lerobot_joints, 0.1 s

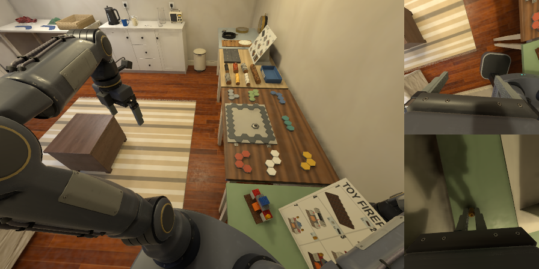R joints 21 50 -30 79 10 42 112, 450 -511 18, 0 0 -100, -38 93 0, 14. L joints 25 -10 -1 91 -18 90 -28, 285 437 402, 0 0 -100, 0 -100 0, 110. Torso joints 553. Base. Camera 42 32 763, 59 27 -76, 42 -91 0
{"right_j1.pos": 20.9, "right_j2.pos": 50.4, "right_j3.pos": -29.9, "right_j4.pos": 79.3, "right_j5.pos": 10.5, "right_j6.pos": 41.8, "right_j7.pos": 112.4, "right_grip.pos": 13, "left_j1.pos": 25.2, "left_j2.pos": -9.9, "left_j3.pos": -1.1, "left_j4.pos": 90.8, "left_j5.pos": -18.1, "left_j6.pos": 90.0, "left_j7.pos": -27.7, "left_grip.pos": 100, "t1.pos": 553.3, "forward.pos": 0.0, "left.pos": 0.0, "turn_left.pos": 0.0}

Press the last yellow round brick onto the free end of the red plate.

{"right_j1.pos": 19.3, "right_j2.pos": 47.4, "right_j3.pos": -31.0, "right_j4.pos": 80.2, "right_j5.pos": 9.8, "right_j6.pos": 44.1, "right_j7.pos": 112.8, "right_grip.pos": 0, "left_j1.pos": 25.2, "left_j2.pos": -9.9, "left_j3.pos": -1.1, "left_j4.pos": 90.8, "left_j5.pos": -18.1, "left_j6.pos": 90.0, "left_j7.pos": -27.8, "left_grip.pos": 100, "t1.pos": 553.4, "forward.pos": 0.0, "left.pos": 0.0, "turn_left.pos": 0.0}
